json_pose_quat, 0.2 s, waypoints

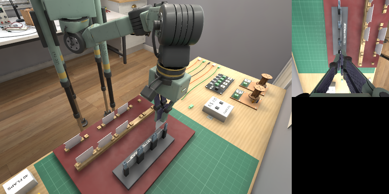R 815 123 159, -1 0 -100, -94 -34 1, 0. Base. Camera 1049 -68 487, -65 37 -66, 46 89 4
{"arm": {"position": [0.815, 0.123, 0.159], "rotation": [0.002, 0.819, -0.574, -0.002], "gripper": 0.000}, "base": [0.000, 0.000, 0.000]}

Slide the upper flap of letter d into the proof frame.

{"arm": {"position": [0.818, 0.125, 0.156], "rotation": [0.000, 0.819, -0.574, -0.001]}}
